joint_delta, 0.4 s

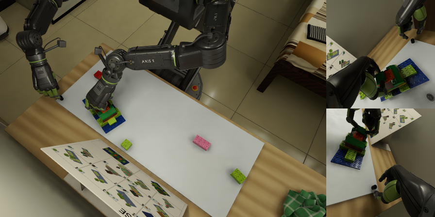R joints 80 29 -80 59 97 -56 -29, 644 -141 61, 0 0 -100, 61 79 0, 19, tips 15 23 124, 15 70 126, 6 44 74, -10 40 66, -22 39 59. L joints 101 25 -109 88 68 -54 60, 591 62 94, -1 1 -100, -97 24 1, 16, tips 17 -25 107, 17 -67 108, 6 -44 63, -10 -42 56, -22 -41 51. Torso joints 313. Base. Camera 808 480 877, -39 -25 -89, -58 81 3

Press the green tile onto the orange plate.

R500500500500500500500499t500500500i500500500m499500500r500500500l500500500 L495494502497491505505485t500493497i501509496m500500500r500500500l501501501 B500500500
